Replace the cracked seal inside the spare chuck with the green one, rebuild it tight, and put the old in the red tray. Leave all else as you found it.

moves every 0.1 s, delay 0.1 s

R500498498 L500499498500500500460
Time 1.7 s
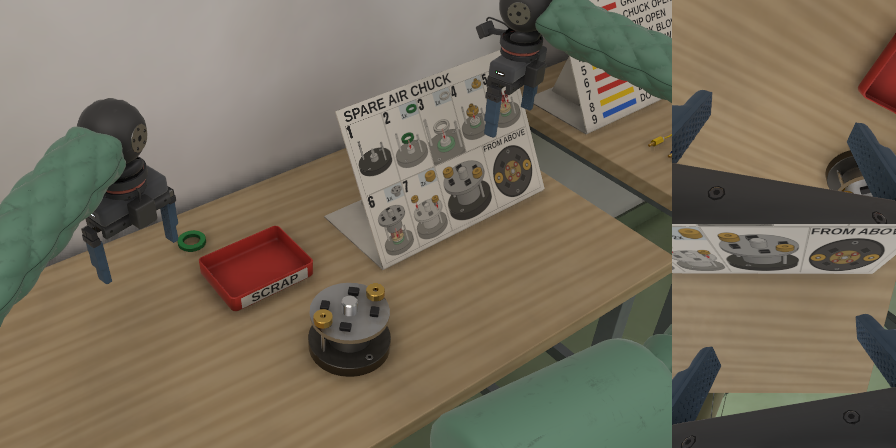C539 R572691552500600500567500574110e674669484 L422697469500600500567500574110e388659348

L502495498500505500460
L505490499500514500460
L515486501500527500460
L528486502500540500473e506505520
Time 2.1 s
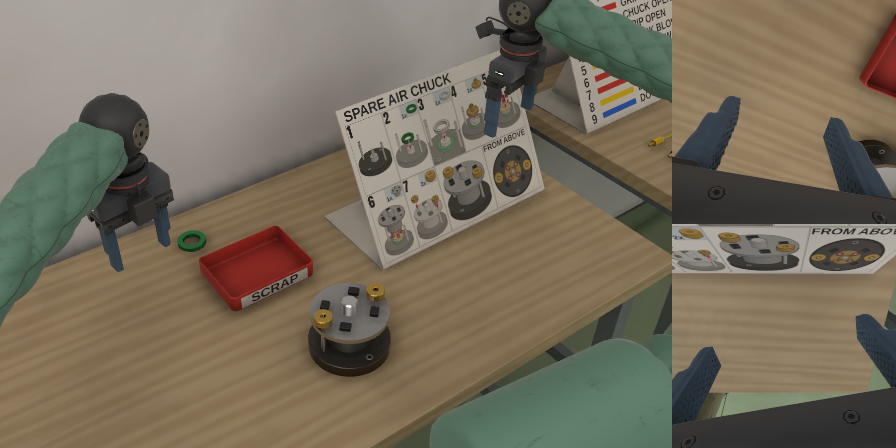C539 R572691552500600500567500574110e674669484 L424694469500600500578500563059e388659348

L536490503500549500500e507506523
L540493503500553500500e507510526
L540496503500553500500e507513528
L541498503500554500500e508514530
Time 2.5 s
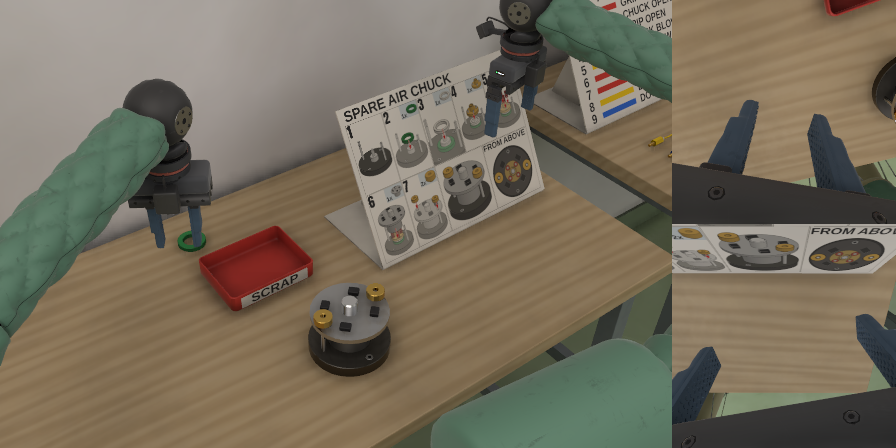C539 R572691552500600500567500574110e674669484 L442690471500600500599500485042e391662358

L540500503500554500500e510510529
L540501504500553499500e514498524
L541503503500554499500e514500525
R501498498 L541503503500554500500e513511530
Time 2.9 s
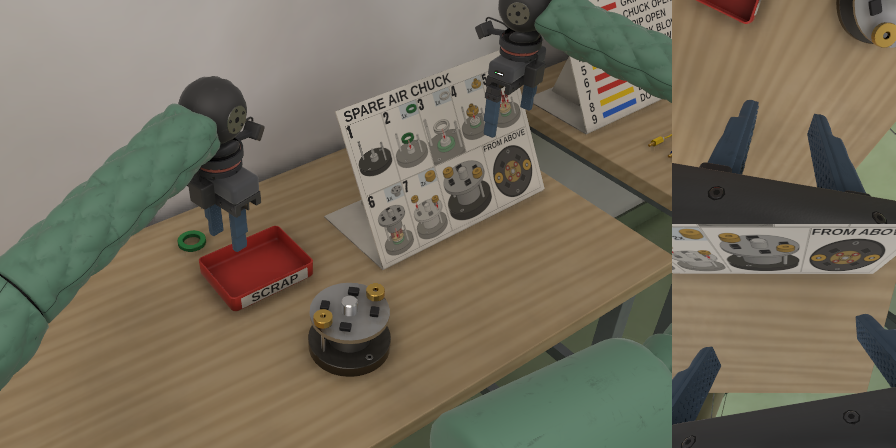C539 R572691552500600500567500574110e674668484 L457691473500600500565500424042e394663365

L540505504500553500500e514508528
L539506504500553500500e516500524
L539506503501553500500e515506526
L540508502500553499500e514518531
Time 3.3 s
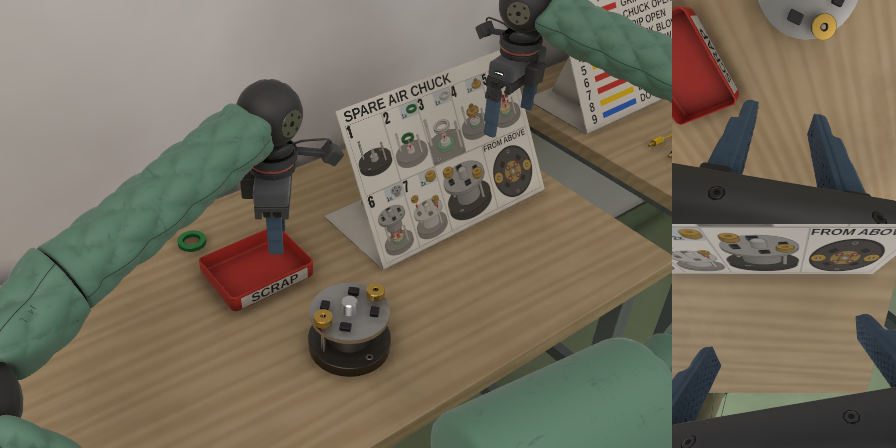C539 R572691552500600500567500574110e673668484 L475694475499600500489500401042e400663375

L539510503500553499500e516513529
L538511504500553500500e518504525
L538513503500553500500e518511527
L537515502500554500500e517522531
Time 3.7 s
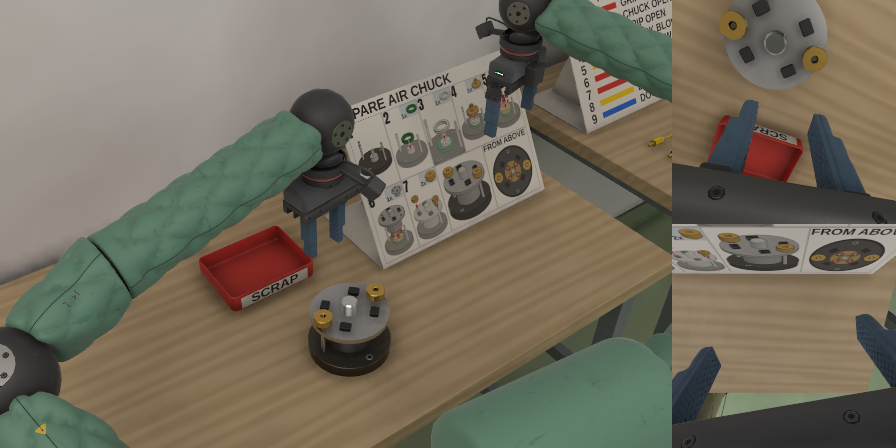C539 R572691552500600500567500574110e673668484 L492699477500600500420499439042e406667385

L535519502500554499500e516528531
L532522502500553499500e515530529
L525523502501547500500e513531525
L518522501501540500500e509528519
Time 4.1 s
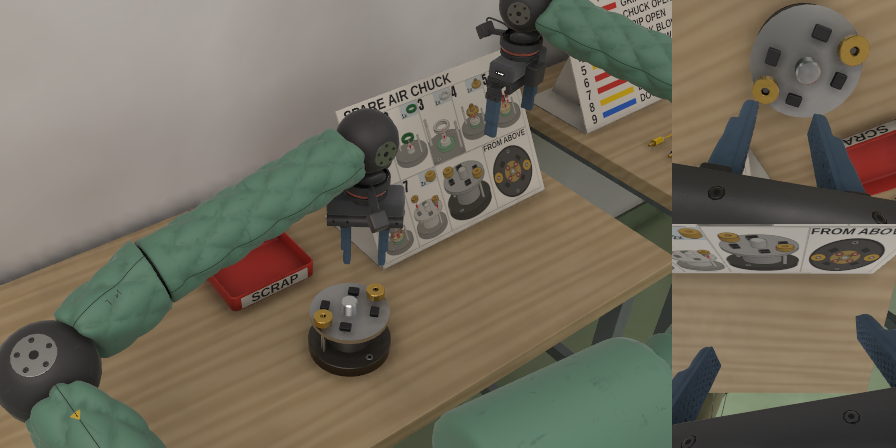C539 R572691552500600500567500574110e673668484 L506708478500600499401500515042e412676397

L511519499500531500500e506522513
L504511498500520500500
L501505498500510499500
L501501499
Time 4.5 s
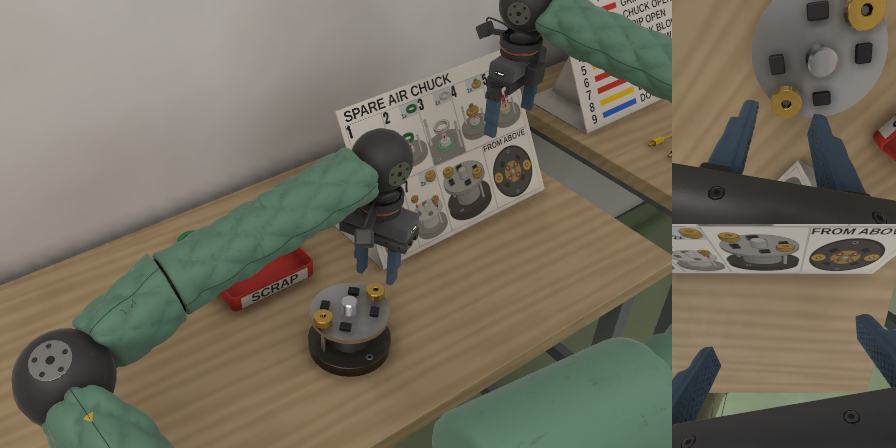C539 R572691552500600500567500574110e673668484 L510716479500600500415500553042e414685401

L500500499
hold
hold
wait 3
L501497497
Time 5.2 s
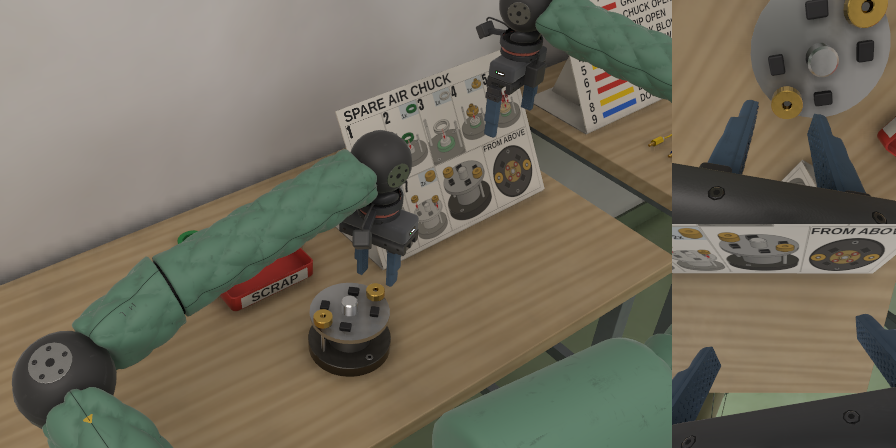C539 R572691552500600500567500574110e673668484 L510716479500600500416500554042e414686401

hold
L500498498
hold
hold
L499502501
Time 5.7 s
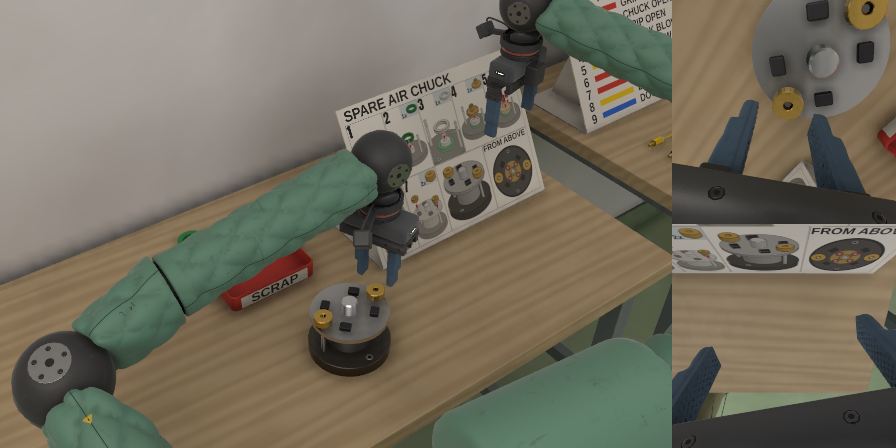C539 R572691552500600500567500574110e673668484 L510716479500600500416500554042e414686401

L499507503500501500500
L499513502
L500516501
L500515499
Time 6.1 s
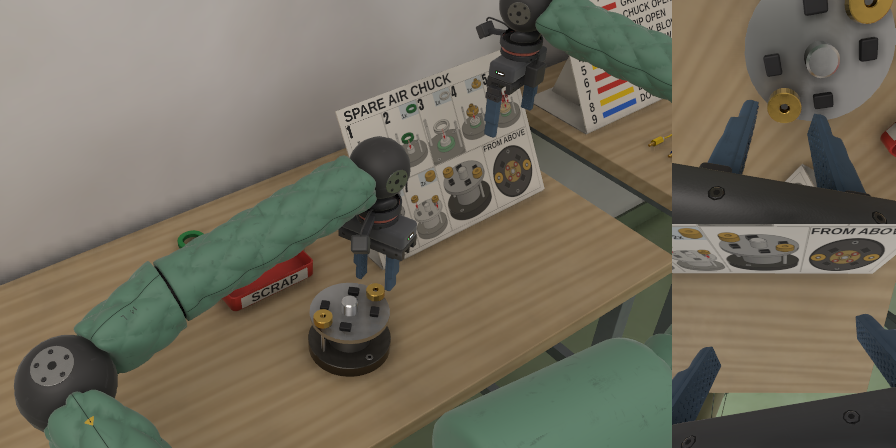C539 R572691552500600500567500574110e673668484 L510721480500600499416501555042e414688402

L500512498
L500509498
L500505499
hold
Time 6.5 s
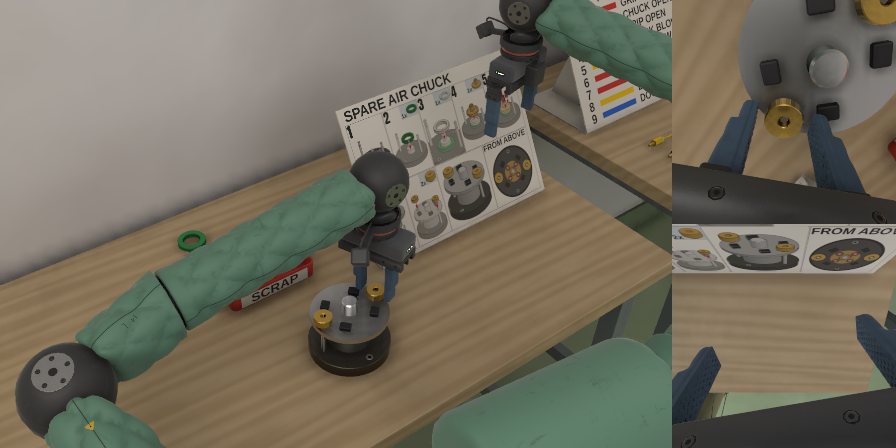C539 R572691552500600500567500574110e673668484 L510726480500600499416501554042e413692402

hold
L500498498501500500477
hold
hold
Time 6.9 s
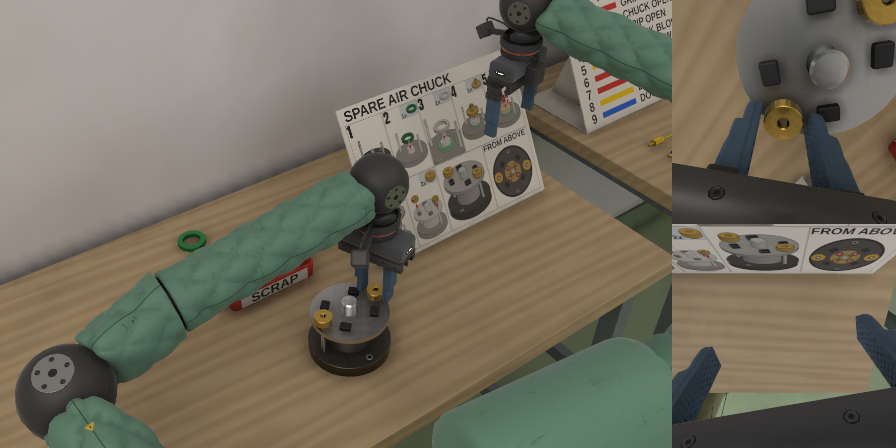C539 R572691552500600500567500574110e673668484 L510726480500600500416500554029e413692402

hold
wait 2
L500498499500479500500e504493502
L500498499500457500500
L500498499500448500500
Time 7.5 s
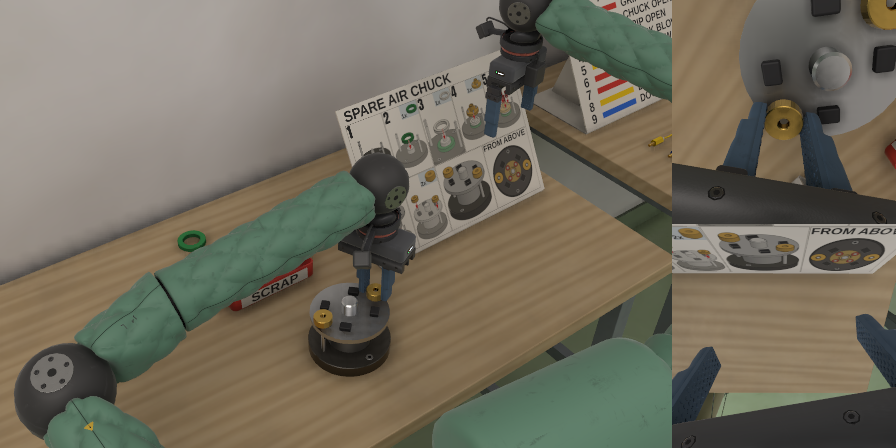C539 R572691552500600500567500574110e673668484 L510726480500600500410500544029e413691402

L500498499500446500500e504487500
L500498499500444500500
L500498499500443500500e505485500
L500498499500445500500
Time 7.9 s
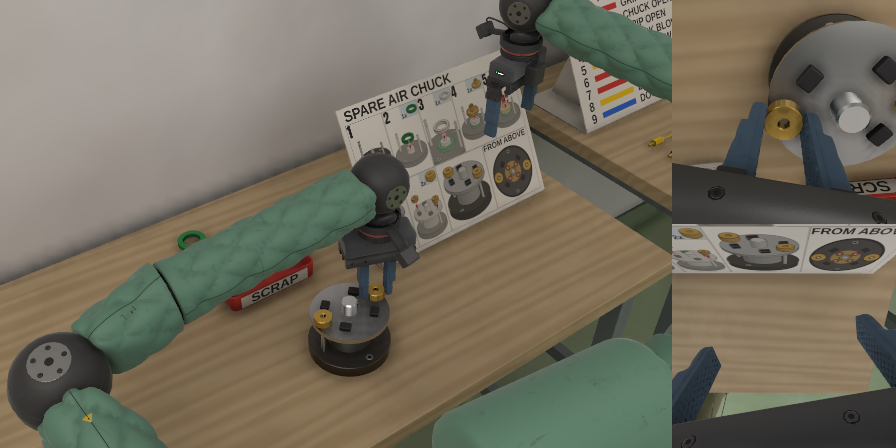C539 R572691552500600500567500574110e673668484 L510726480500600500411500455029e413683400

L499498499500444500500e505484499
L499498499500444500500
L499498499500445501500e507481499
L499498499500444501500
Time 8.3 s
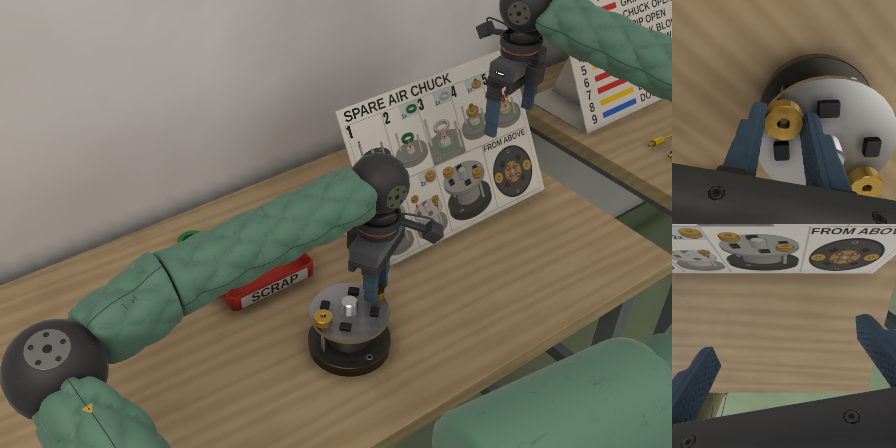C539 R572691552500600500567500574110e673668484 L510726480501600500475500403029e414674398

L499498499500444500500e508480498
L499498498500444500500
L499498498499444500500e510479498
L499498498499445500500
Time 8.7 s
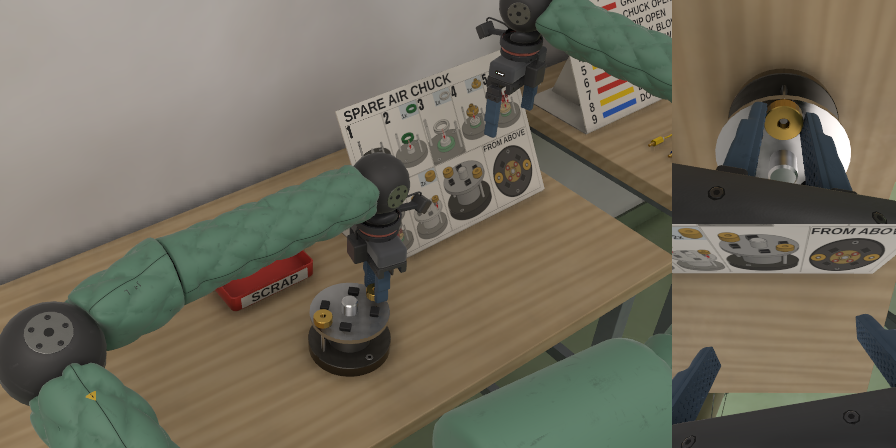C539 R572691552500600500567500574110e673668484 L510726480500600501547500412029e416667396

L499498498499445501500e511478498
L499498498500443500500e514475498
L500498498500444500500
L500498498500445500500e516476498
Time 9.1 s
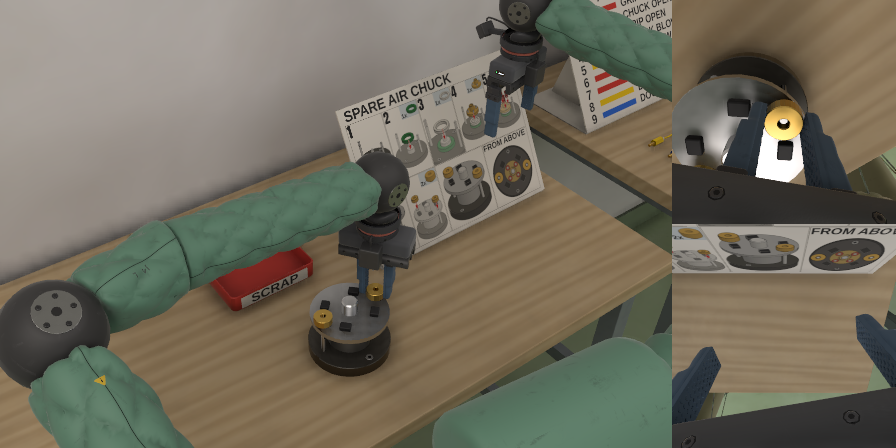C539 R572691552500600500567500574110e673668484 L510726480500600500597500477029e419656393

L500498498499443500500
L500498497499442500500e521473497
L500498498500442501500
L500498498500442501500e526471497
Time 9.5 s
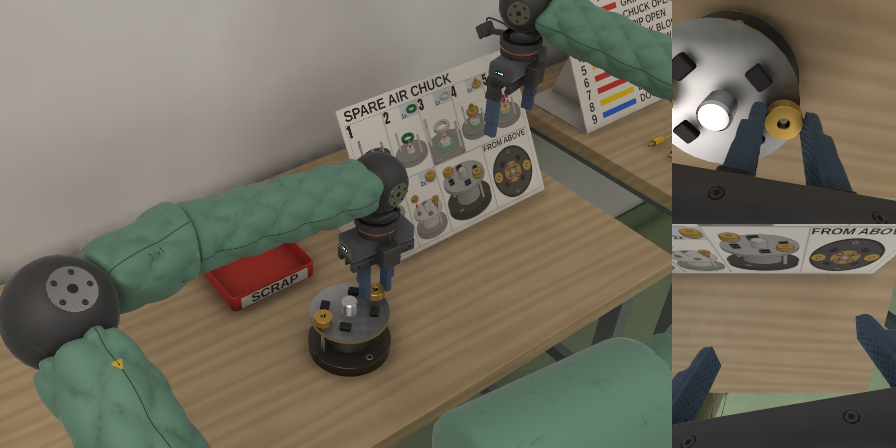C539 R572691552500600500567500574110e673668484 L510726480501600500574499568029e428640388

L501498498500441500500
L501498498499442500500e530472498
L501498498499446500500
L501498498500460501510
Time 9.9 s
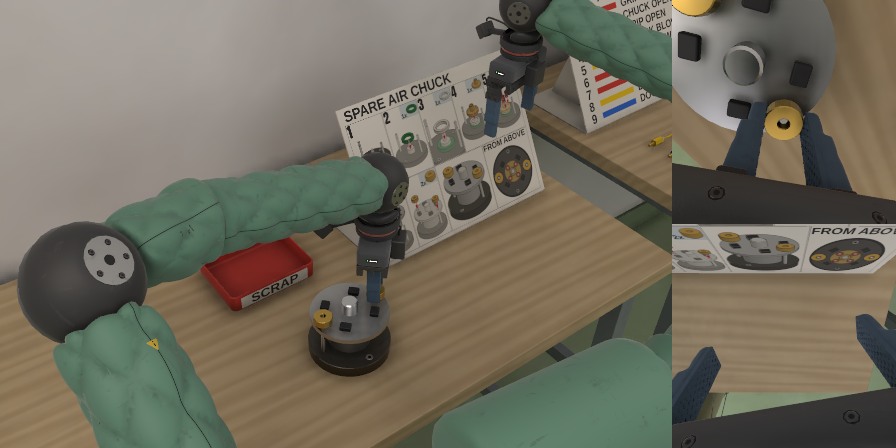C539 R572691552500600500567500574110e673668484 L510726480501600500506500600029e436629385

L501498499500497501509e505502506
L501498499500530500500e487520511
L500498498500549499500
L499499498500556500500e473536515
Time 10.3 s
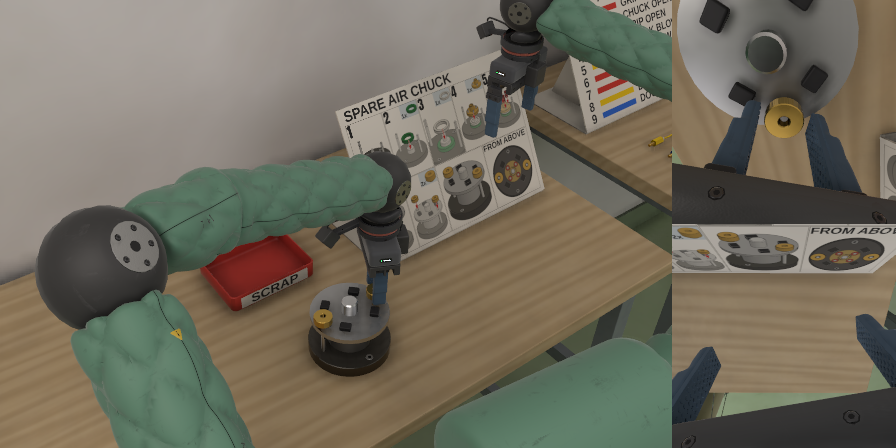C539 R572691552500600500567500574110e673668484 L510726480500600500494500600038e439627384

R500498498 L499499499500559500500e478536516
L501499499500559500500
L501499498500558500500e482536514
L500499498500558500500
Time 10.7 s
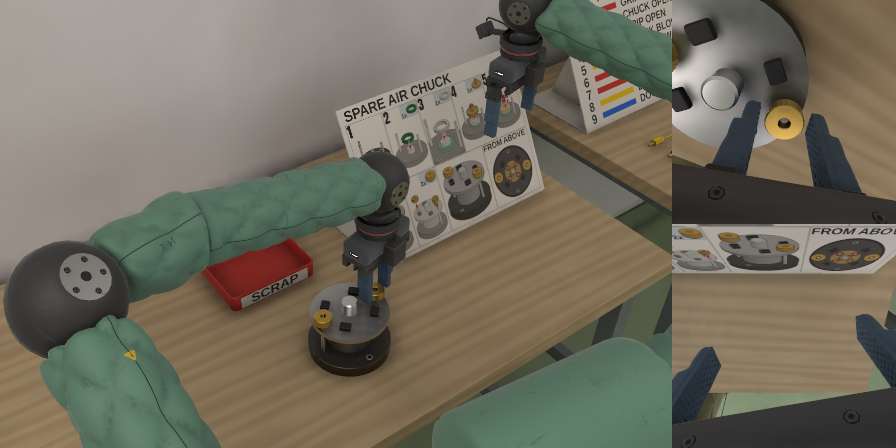C539 R572691552500600500567500574110e673668484 L510726480500600500573500569038e427642389

L500499499500557500500e487533513
L500499499500557500500
L500498499500556500500e491530512
L500499498500557500500
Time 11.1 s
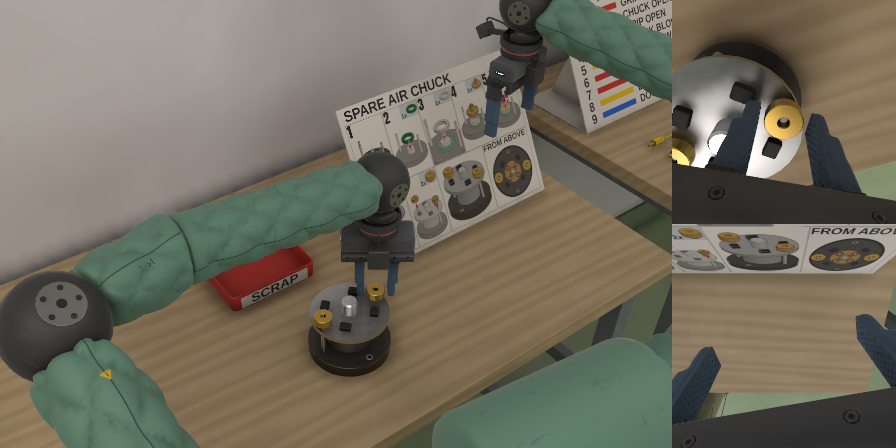C539 R572691552500600500567500574110e673668484 L510726480500600500599500488038e420655392

L500499498500557500500e494529511
L500499498500556500500
L500498499500556500500e497526511
L500499499500557500500
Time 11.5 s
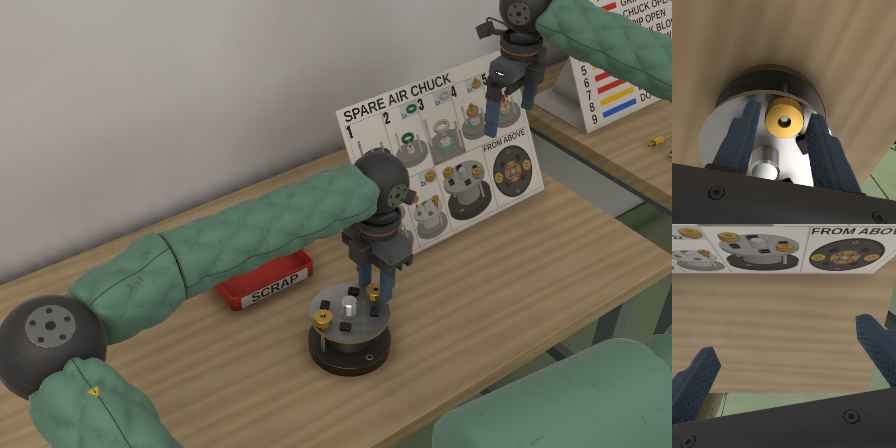C539 R572691552500600500567500574110e673668484 L510726480500600500557500418038e416666395

L501499498500556500500e499524510
L501499498501557500500
L500498499501556500500e500522509
L500499499500556500500
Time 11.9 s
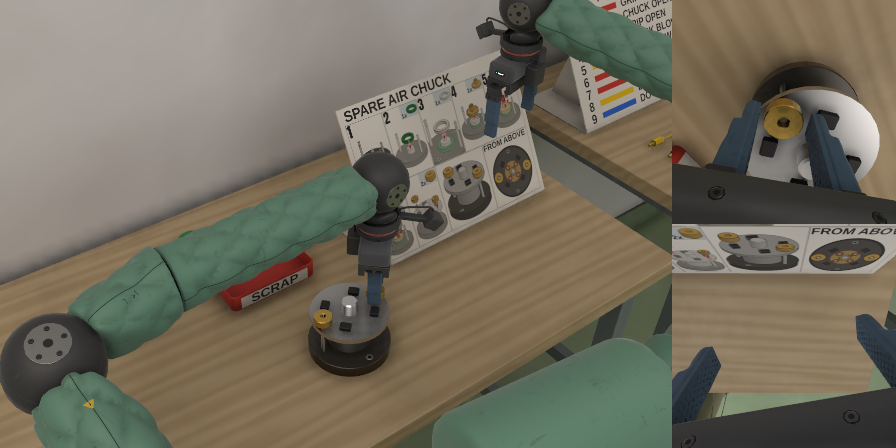C539 R572691552500600500567500574110e673668484 L510726480500600500476500403038e414676398

L500499499500555500500e502519509
L500500499500555500500
L500498498500556500500e502519508
L500499498501556500500
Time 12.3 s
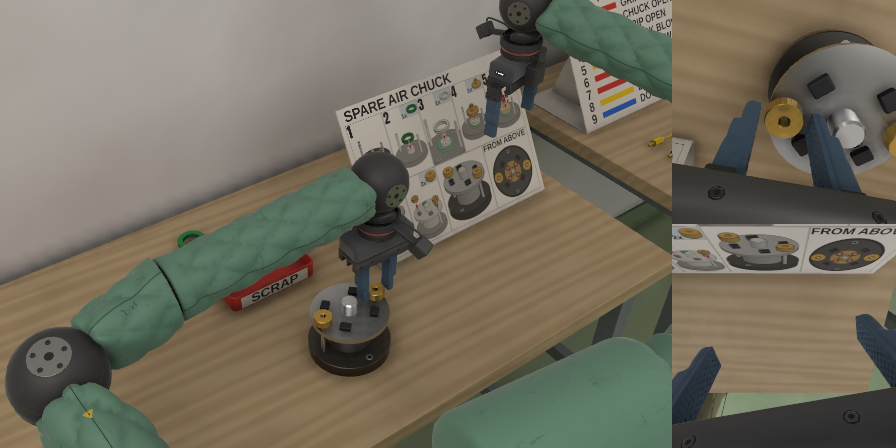C539 R572691552500600500567500574110e673668484 L510726480500600500411500454038e413684400

L500498498501556500500e503516507
L501499498500556500500
L501498499500545500481
L500499499500523500500
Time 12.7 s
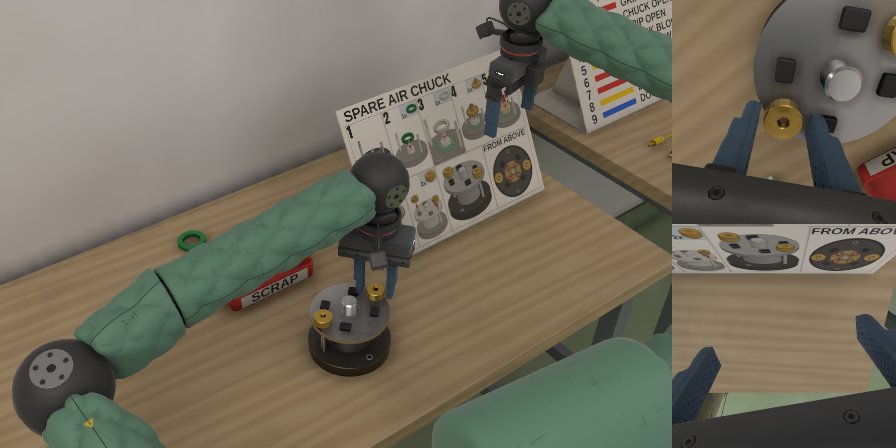C539 R572691552500600500567500574110e673668484 L510726480500600500407500536038e413691402

hold
hold
hold
hold
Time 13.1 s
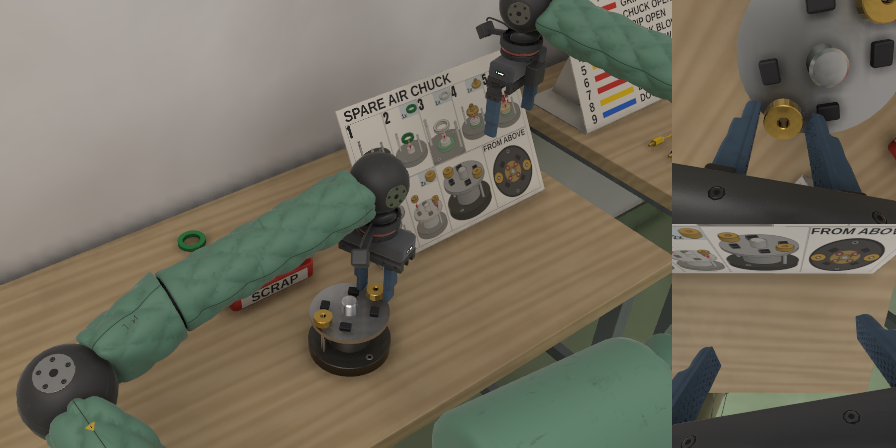C539 R572691552500600500567500574110e673668484 L510726480500600500416500554035e413693402

hold
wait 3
L500498499500479500500e502496501
L500498499500458500500
L500498499500447500500e502488499
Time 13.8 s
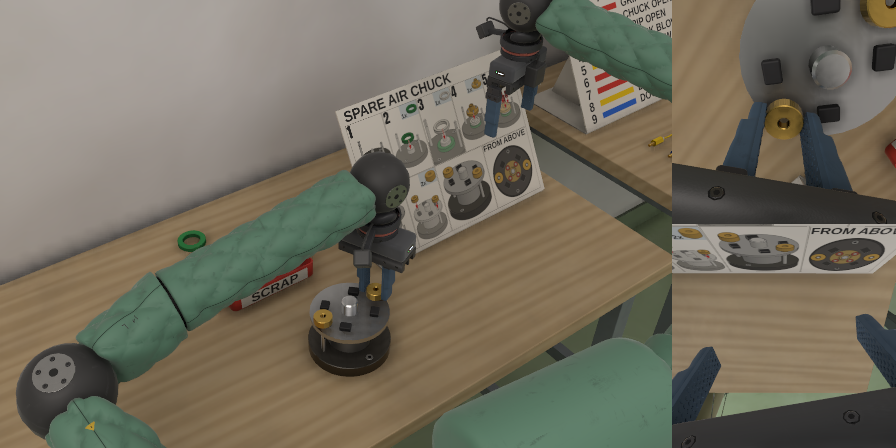C539 R572691552500600500567500574110e673668484 L510726480500600500410500544029e413692402

L500498499500445500500
L500498499500444500500e504485499
L500498499500444500500
L500498499500443500500e505483499
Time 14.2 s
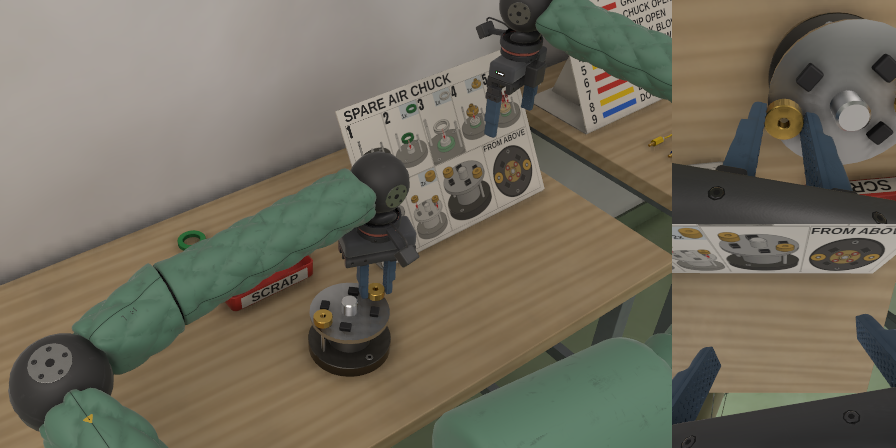C539 R572691552500600500567500574110e673668484 L510726480500600500406500465029e413685400

L500498499500443501500
L500498499500445501500
L500498499500444500500e506483499
L500498499500443500500
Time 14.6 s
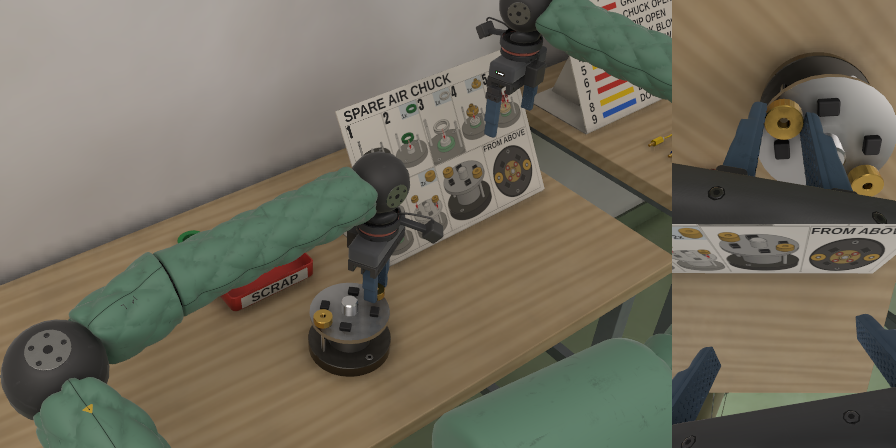C539 R572691552500600500567500574110e673668484 L510726480500600500464500407029e414678399

L500498498500443500500e508480498
L500498498500443500500
L500498498500444501500e509479498
L500498498499443500500e511477498
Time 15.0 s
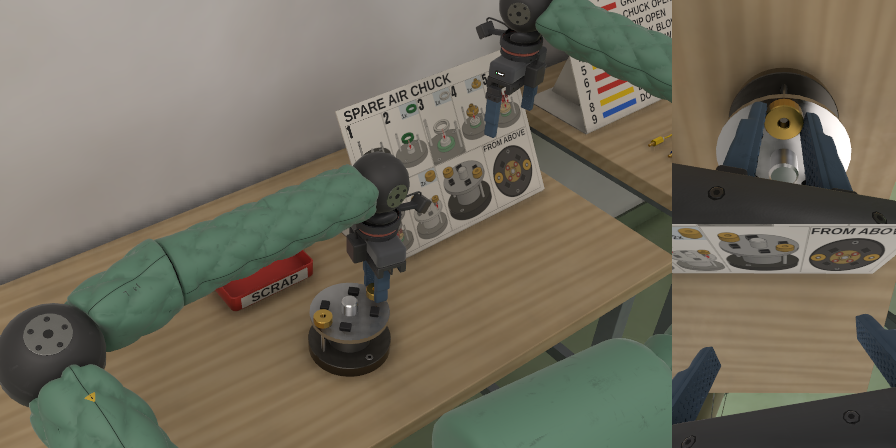C539 R572691552500600500567500574110e673668484 L510726480501600500546500411029e415668396

L500498498500444500500
L500498498500443500500e512478498
L500498498500443500500
L500498498500444500500e515476498
